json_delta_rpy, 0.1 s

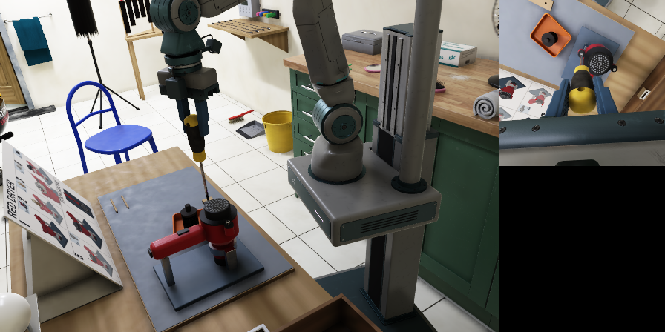R 456 182 332, -1 -1 -100, -70 72 0, 31. Base. Camera 514 949 647, -18 -86 -48, -96 25 -9

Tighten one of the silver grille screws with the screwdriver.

{"arm": {"position": {"x": 0.4, "y": -0.1, "z": 0.4}, "rotation": {"roll": 0.0, "pitch": -0.2, "yaw": 12.9}, "grip": 0.20}}
